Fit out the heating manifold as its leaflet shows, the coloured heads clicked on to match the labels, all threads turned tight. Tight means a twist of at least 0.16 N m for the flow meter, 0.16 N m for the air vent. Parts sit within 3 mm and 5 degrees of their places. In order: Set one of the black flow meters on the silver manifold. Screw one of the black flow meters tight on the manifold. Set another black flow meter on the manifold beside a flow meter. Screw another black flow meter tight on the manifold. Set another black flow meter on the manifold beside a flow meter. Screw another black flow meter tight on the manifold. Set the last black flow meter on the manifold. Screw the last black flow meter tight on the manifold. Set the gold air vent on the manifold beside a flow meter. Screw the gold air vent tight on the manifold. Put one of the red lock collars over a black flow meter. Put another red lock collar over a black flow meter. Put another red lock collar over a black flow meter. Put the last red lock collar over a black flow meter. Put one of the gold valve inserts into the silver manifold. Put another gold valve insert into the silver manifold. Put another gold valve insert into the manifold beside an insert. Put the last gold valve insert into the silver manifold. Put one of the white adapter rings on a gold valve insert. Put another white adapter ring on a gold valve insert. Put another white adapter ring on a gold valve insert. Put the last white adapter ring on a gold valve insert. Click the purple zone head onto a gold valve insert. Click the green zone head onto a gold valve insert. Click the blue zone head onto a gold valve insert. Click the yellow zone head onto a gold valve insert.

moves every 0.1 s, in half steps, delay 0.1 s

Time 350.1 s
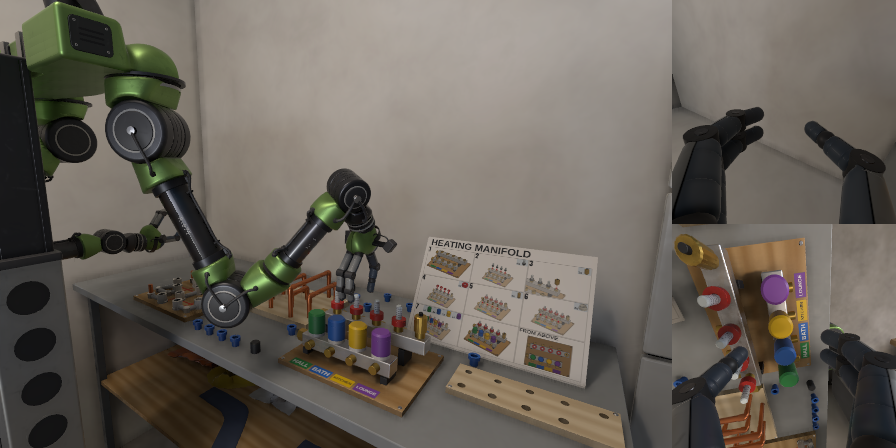C511 R513575439494600492439490421079t500451645i512548647m488547647e443577431 L360553559551453573527588538044t500531645i512470647m488470647e278558441

R497430501e506440500 L497432501e500442500
R497432501e504438500 L497432501e500440500
R497434501e502438501 L498434499e500440500
R498438499e500440500 L498438499e500440500
R498440499e500440500 L498442499e500440500
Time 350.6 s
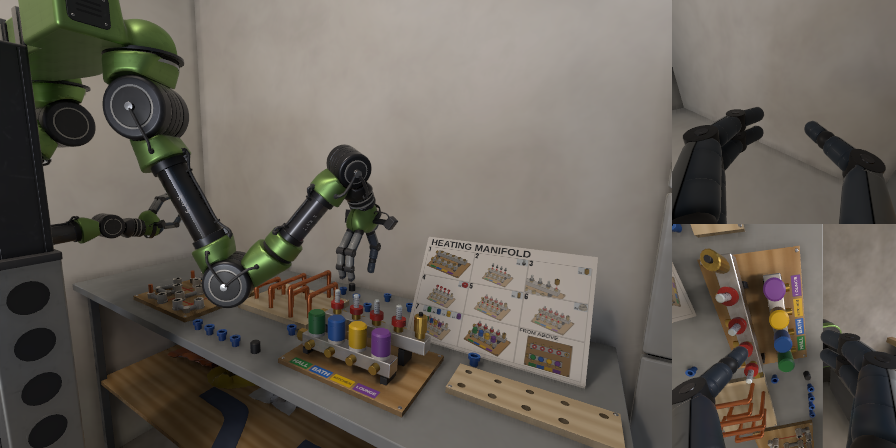C511 R513562439494600493439490421079t500451645i512548647m488547647e444566431 L360540559551453573527588538044t500531645i512470647m488470647e278548441

R496448499e494444500 L496450499e500440500
R497462501e491454501 L496464500e500450500
hold
L497492501
R498496499
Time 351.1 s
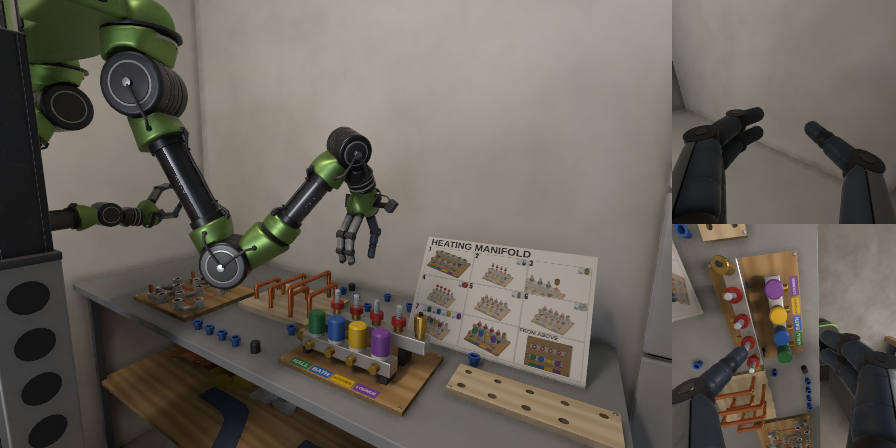C511 R513554439494600493439490421079t500451645i512548647m488547647e443556431 L360532559550453573527588538044t500531645i512470647m488470647e278537441

hold
hold
hold
hold
hold
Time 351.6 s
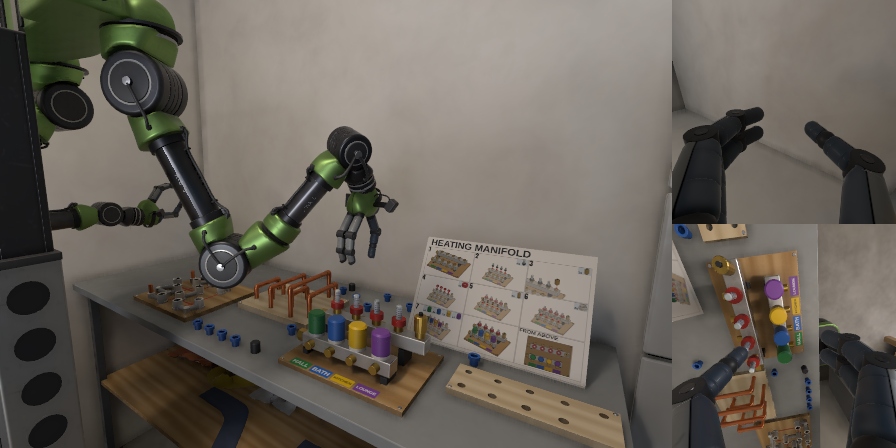C511 R513554439494600493439490421079t500451645i512548647m488547647e443555431 L360532559551453573527588538044t500531645i512470647m488470647e278537441

hold
hold
hold
hold
hold
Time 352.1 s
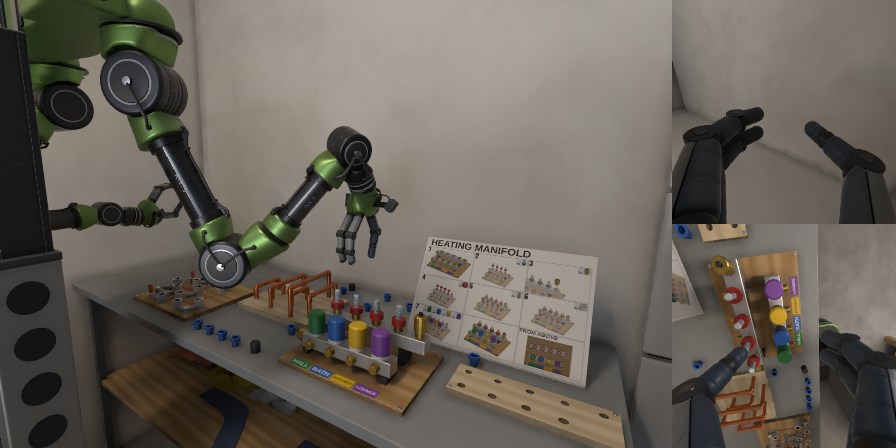C511 R513554439494600493439490421079t500451645i512548647m488547647e443555431 L360532559550453573527588538044t500531645i512470647m488470647e278537441

done
